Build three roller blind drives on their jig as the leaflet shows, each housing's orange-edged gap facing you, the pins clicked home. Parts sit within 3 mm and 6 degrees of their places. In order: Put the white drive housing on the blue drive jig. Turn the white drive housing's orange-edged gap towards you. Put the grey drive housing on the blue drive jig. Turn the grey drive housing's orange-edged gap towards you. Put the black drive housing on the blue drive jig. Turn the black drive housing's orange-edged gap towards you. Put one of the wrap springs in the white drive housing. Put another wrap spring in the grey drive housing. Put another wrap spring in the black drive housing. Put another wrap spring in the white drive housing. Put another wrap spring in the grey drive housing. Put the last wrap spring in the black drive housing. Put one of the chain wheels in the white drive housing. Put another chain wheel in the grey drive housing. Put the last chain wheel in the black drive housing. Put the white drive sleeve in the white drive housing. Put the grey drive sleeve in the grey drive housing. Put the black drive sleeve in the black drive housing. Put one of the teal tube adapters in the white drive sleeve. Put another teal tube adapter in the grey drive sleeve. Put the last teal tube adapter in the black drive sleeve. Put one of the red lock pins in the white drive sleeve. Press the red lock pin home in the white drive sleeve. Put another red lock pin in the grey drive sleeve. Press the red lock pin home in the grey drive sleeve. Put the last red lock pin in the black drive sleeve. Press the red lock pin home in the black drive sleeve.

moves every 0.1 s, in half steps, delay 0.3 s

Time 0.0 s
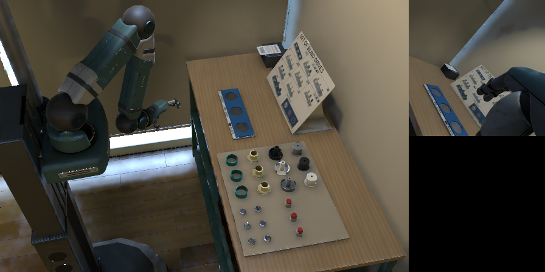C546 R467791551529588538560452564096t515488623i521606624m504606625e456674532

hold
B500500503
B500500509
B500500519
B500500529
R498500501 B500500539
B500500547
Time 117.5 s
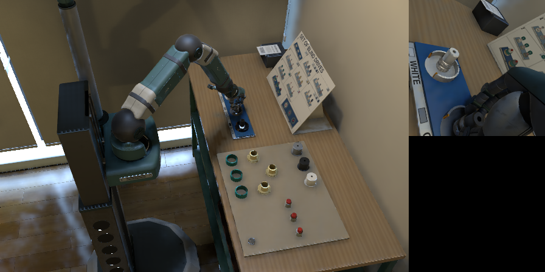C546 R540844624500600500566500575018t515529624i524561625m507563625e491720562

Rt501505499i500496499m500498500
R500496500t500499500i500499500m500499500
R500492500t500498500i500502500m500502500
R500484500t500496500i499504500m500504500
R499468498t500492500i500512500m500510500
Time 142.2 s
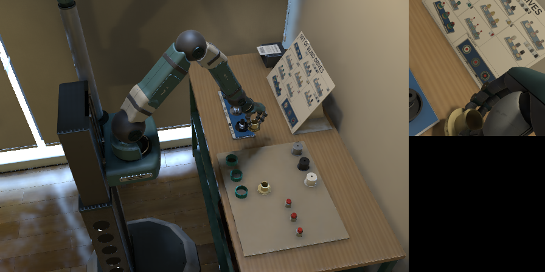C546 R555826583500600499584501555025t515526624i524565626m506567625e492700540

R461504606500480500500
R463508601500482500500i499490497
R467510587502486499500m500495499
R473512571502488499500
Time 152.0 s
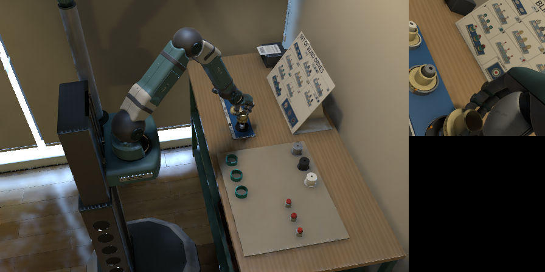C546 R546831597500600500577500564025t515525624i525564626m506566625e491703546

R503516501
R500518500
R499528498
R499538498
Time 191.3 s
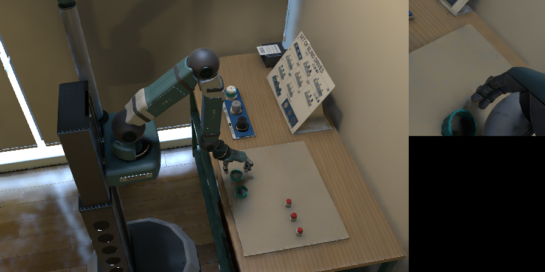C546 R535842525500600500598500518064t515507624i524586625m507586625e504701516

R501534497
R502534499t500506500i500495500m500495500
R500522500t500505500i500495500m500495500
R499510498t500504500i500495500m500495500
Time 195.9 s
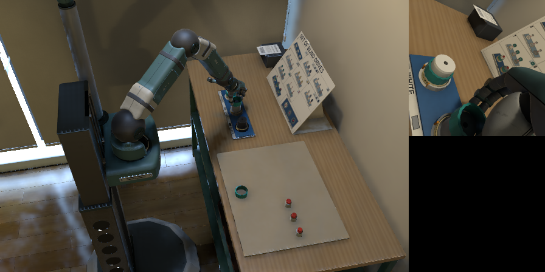C546 R540835624500600500566500575044t515517624i524576625m506576625e488713559

R500530500
R500524500
R500514500
hold
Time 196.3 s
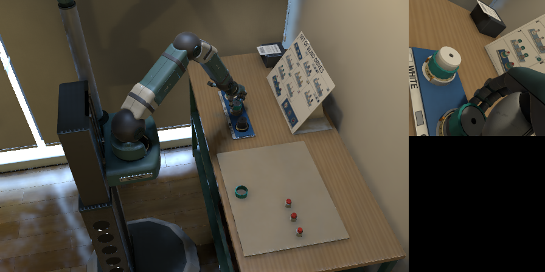C546 R540842624500600500566500575044t515517624i524576625m506576625e490717561

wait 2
Rt500506499i500497499m500496499
R500496500t501500500i500499500m500499500
R499490498t500498500i500502500m500502500
R499484498t500497500i500505500m500505500
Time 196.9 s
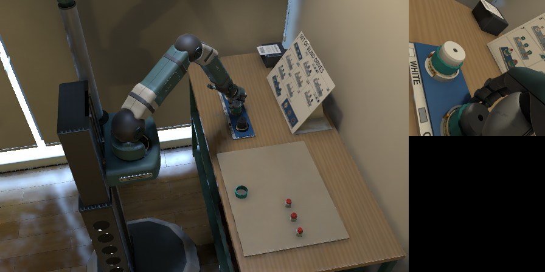C546 R540843624500600500566500575044t515517624i524576625m506576625e490719562

R500470500t500492500i500510500m500510500
R501452497t500492500
R500436482t500495500i500505500m500505500
R499430462500504500500m500501500
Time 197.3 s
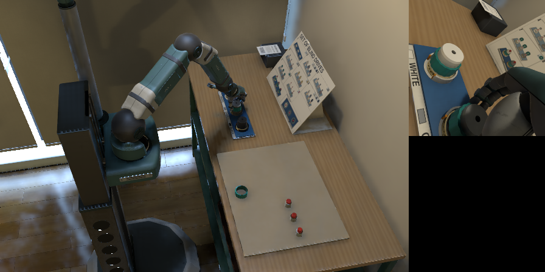C546 R540841624500600500566500575051t515514624i524579625m506580625e489716561

R499438436500508500500
R500450411500512500500
R500464395500514500500
R500472391498516501500
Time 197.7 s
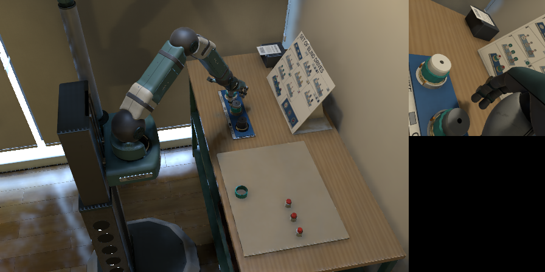C546 R540828619500600500568500574064t515507624i524586625m506586625e486704553

R501482388498518501500
R501488386498520501500
R502492383498520501500
R502494383498520501500
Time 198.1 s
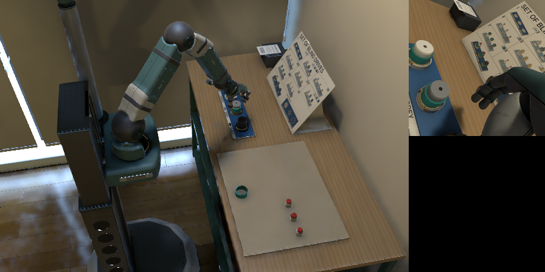C546 R539821598500600500575499566064t515507624i524586625m506586625e484694542

R503496385498522501500
R505500384500524500500
R511502383500526500500
R518504384498526501500
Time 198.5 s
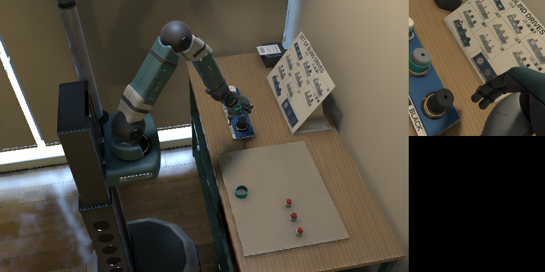C546 R539819574500600500584500555064t515507624i524586625m506586625e483688531

R523506384498528501500
R523510384498528501500
R518516382498528501500
R510520381497528499500
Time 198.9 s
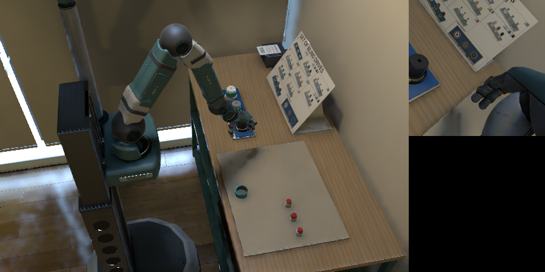C546 R541819552500600501592500538064t515507624i524586625m506586625e484686522

R503526385499528498500
R497534385500528500500
R492548393500528500500
R485560402498526501500
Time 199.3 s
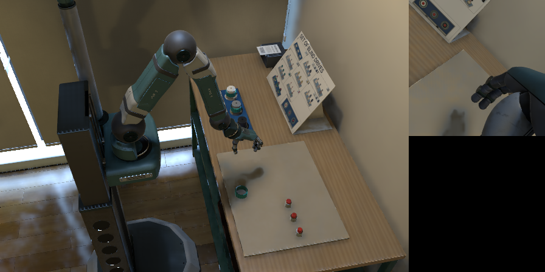C546 R544822529500600500598500519064t515507624i524586625m506586625e488687513

R483564426498518501500
R484564450497512499500
R489552472
R491536487
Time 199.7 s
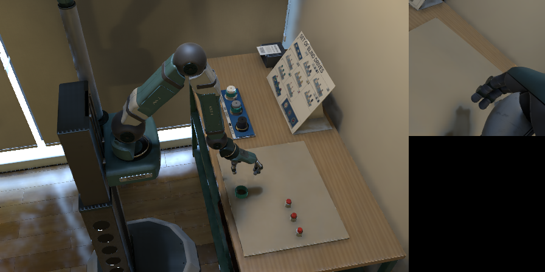C546 R542832509499600501600501500064t515507624i524586625m506586625e498694504

R496516496
hold
hold
R501518497500502500500t500506500i500494500m500495500
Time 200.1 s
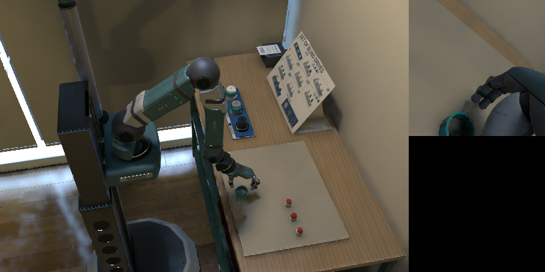C546 R539842504500600500600500496064t515507624i524586625m506586625e505701502

R501534497
R500534500t500506500i500494500m500495500
R500522500t500505500i500495500m500495500
Rt500504500i500495500m500495500
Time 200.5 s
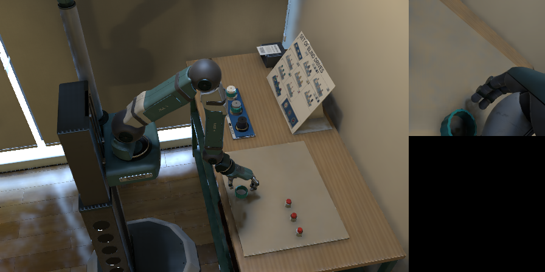C546 R539844504500600500600500496059t515510624i524583625m506584625e507705502

R500504500t500504500i500495500m500495500
Rt500499500i500501500m500495500
R500500500i500501500m500495500
Rt501504500i500498500m500498499
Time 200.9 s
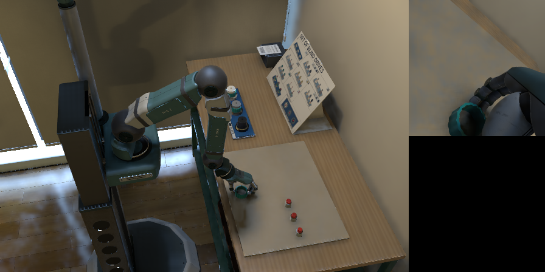C546 R539848504500600500600500496047t515515624i524577625m506577626e510708502

Rt501511499i499495500m500497499
Rt501516498i499493499m500496498
R500498500t501514498m500495498
R500492500t500514498i500492499m500493498
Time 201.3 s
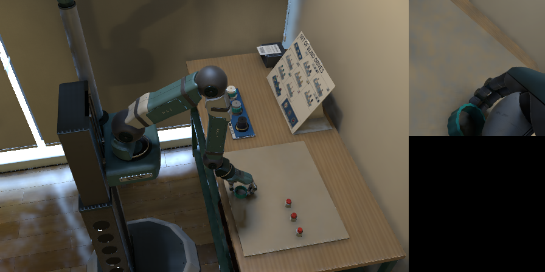C546 R539848504500600500600500496045t515515624i524576625m506576625e510708501

R501480502500500500500
R508462507500498500500
R516446519500494500500i499493499
R523438547500486500500
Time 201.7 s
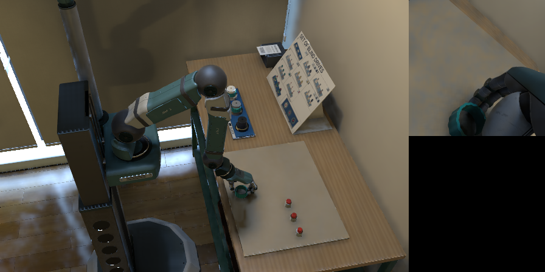C546 R539846504500600500600500496044t515517624i524575625m506576625e508706502

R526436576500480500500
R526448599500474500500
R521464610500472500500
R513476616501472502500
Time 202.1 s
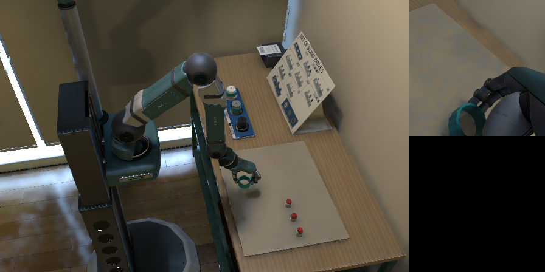C546 R544834513500600500600500505044t514517624i524575625m506575625e499695507

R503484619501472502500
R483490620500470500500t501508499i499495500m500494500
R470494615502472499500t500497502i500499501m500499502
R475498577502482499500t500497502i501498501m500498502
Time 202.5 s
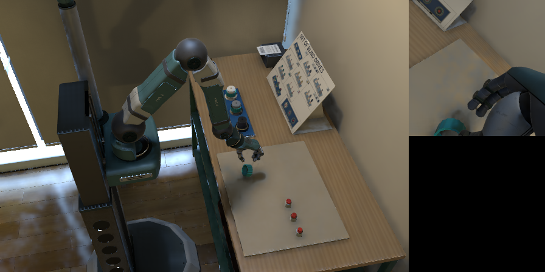C546 R547829535500600500597501525025t515529622i524569624m506569624e494692518

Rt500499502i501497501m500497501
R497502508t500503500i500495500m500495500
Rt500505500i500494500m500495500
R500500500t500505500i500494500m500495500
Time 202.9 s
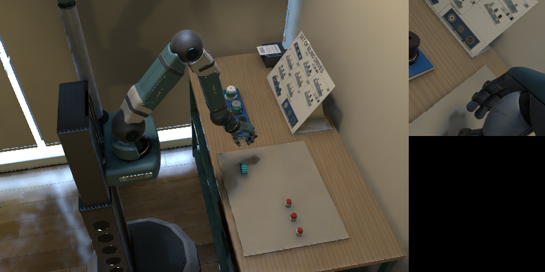C546 R543828550500600500593500538023t515528624i524566626m506566625e491692525

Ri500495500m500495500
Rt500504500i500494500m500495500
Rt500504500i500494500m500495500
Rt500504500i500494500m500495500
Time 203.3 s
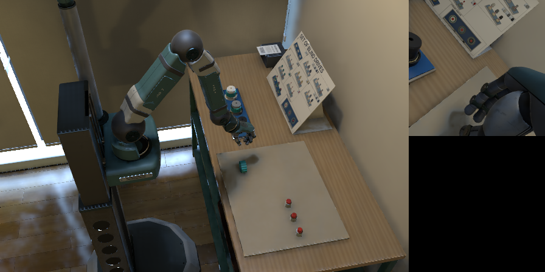C546 R543828550500600500593500538011t516533624i524559626m506560625e491692525

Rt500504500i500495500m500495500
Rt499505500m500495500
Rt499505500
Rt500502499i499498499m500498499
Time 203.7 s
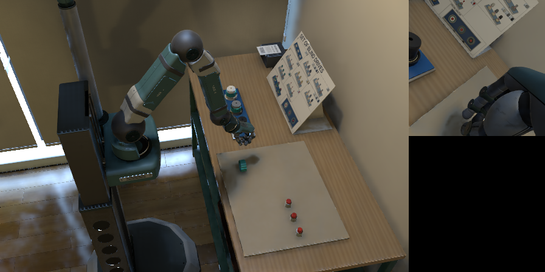C546 R543828550500600500593500538000t516538624i524553626m506554626e491692525

R496498496t500499500i500500499m500501500
R487498487500502500500t500487501i502511502m501514501
R476500474500504500500t500475501i501529501m501527502
R466502463500506500500t500472500i500531500m500527500
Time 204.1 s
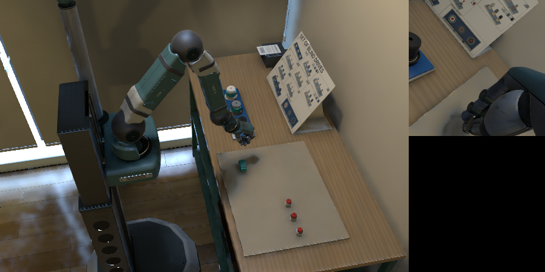C546 R543828550500600500593500538000t515540624i524550625m506551625e491692525

R459504458500506500500t500478499i499519499
R458506456500508500500i499512498m499512498
R460512455500508500500
R463520456498508501500
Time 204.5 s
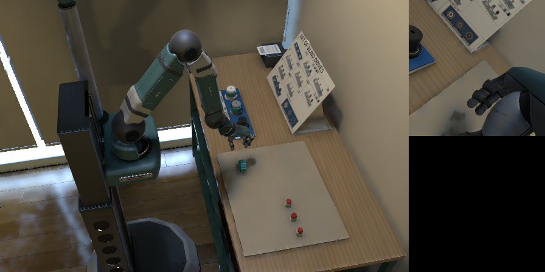C546 R536828544500600500594500534052t515513625i525581626m507579626e490690523

R469528460498508501500
R479532470500506500500
R488532481500504500500
R495530489
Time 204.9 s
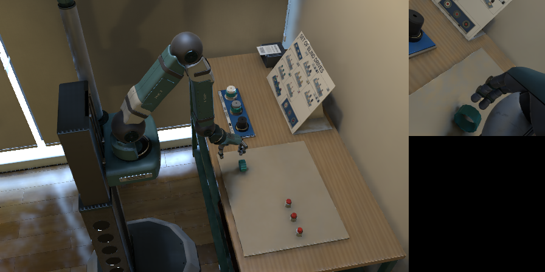C546 R528832535500600500596500529064t515507625i524586625m506586625e493691520

R499524494500502500500
R503518496
R506510499
R509504500
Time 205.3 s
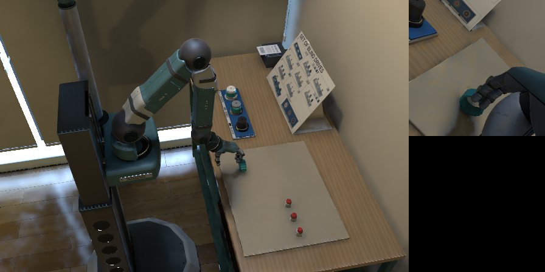C546 R527838532500600500596500527064t515507625i524586625m506586625e499697521

R512500501
R514496502
R514494502
R514494502
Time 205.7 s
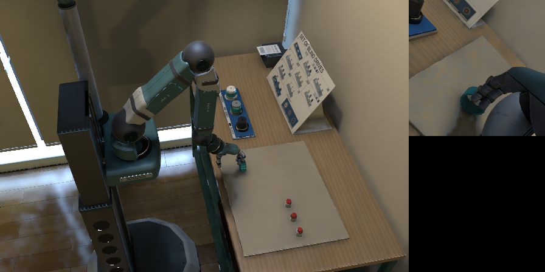C546 R528839532500600500596500526064t515507625i524586625m506586625e500698521

R517494503
R518494505
R520496504501502502500
R520496504
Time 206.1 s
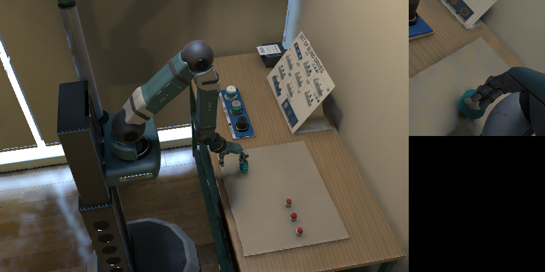C546 R532838533501600500597500526064t515507625i524586625m506586625e499697520

R522498505500500500500
R525502505
R529504506
R529504506
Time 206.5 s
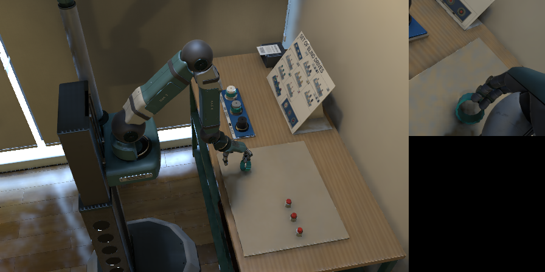C546 R536837534500600500597500525064t515507625i524586625m506586625e499697520

R530506507
R538508508
R540512509
R538514508
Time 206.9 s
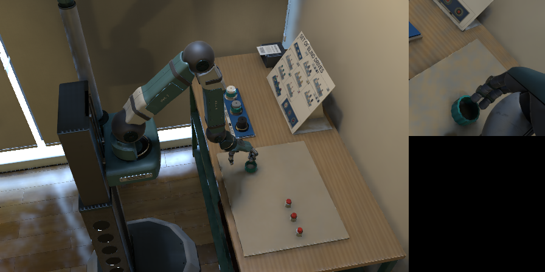C546 R542838535500600500597500526064t515507625i524586625m506586625e501699520

R528514506
R520510504
R513506503
hold
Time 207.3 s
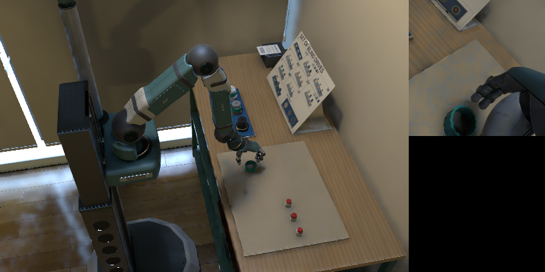C546 R550841537500600500597500526064t515507625i524586625m506586625e504702521

hold
hold
R501518497t500505500i500494500m500495500
R501534497500502500500
R501534497t500505500i500494500m500495500
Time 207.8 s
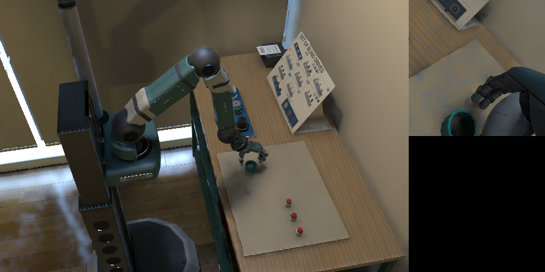C546 R551842537500600500597500526064t515507625i524586625m506586625e504704521

R499522498t500504500i500495500m500495500
R500510500t500504500i500495500m500495500
R500504500t500504500i500495500m500495500
Rt500504500i500495500m500495500
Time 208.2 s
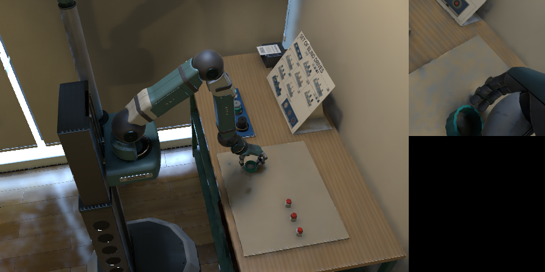C546 R551848537500600500597500525053t515512625i524580625m506581625e508709522

Rt500499500i499500500m500495500
Rt500503500i499499500m500499500
Rt501509499i499497500m500498499
Rt501515497i500494499m500496498
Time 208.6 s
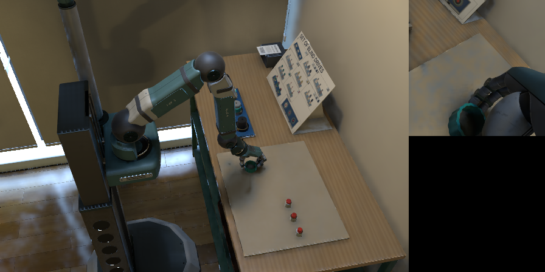C546 R551848537500600500597500525046t515515625i524575625m506576625e508709522

R500498500t501514498
R500492500t500514498i499492499m500493499
R500480500
R500462504500498500500
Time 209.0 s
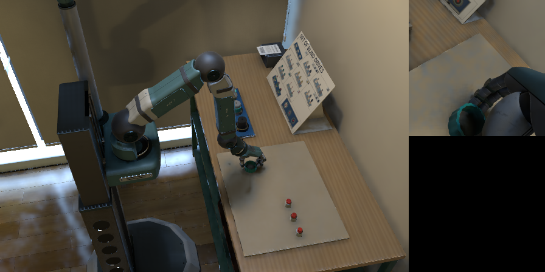C546 R551848537500600500597500525044t515517624i524576625m506576625e508709522

R497446513500496500500m500493498
R494434534500492500500
R495430558500486500500
R493442581500482500500
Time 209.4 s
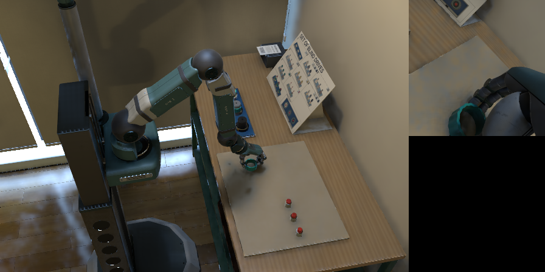C546 R551843538500600500597500526044t515516624i524575625m506575625e504703522

R491460596501478502500
R491478603501478502500
R491488607500478500500
R488496606500478500500
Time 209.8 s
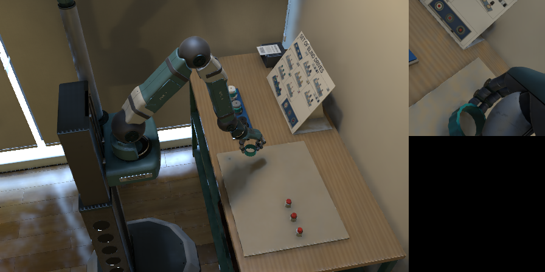C546 R550830550500600500593500536044t515516624i524575625m506575625e494695526

R487500609500478500500
R487504609500478500500
R488508606500480500500
R488510593502484499500
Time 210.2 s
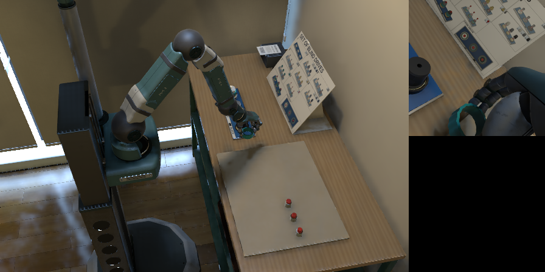C546 R548828572500600500586500550044t515516624i524575625m506575625e492696536

R490512574502488499500
R493516548
R496516529502496499500
R497510513
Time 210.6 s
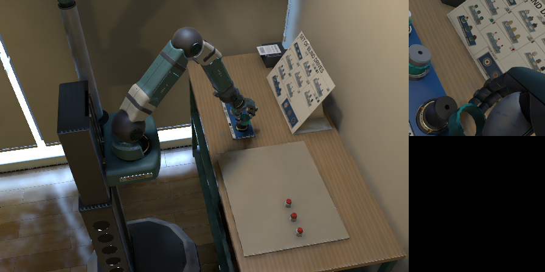C546 R546830592500600499579500562044t515516624i524575625m506575625e491701545

R498502505
Rt502514498
hold
R500502500
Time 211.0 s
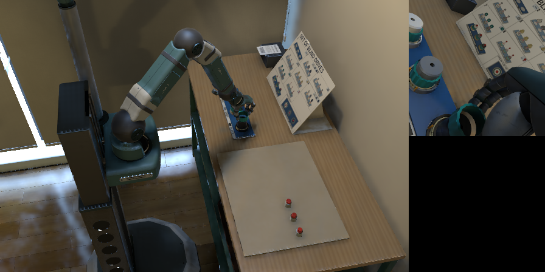C546 R546832597500600500577500564044t515516624i524575625m506575625e491704547

R499506498
R499512498
R499516498
R500518500
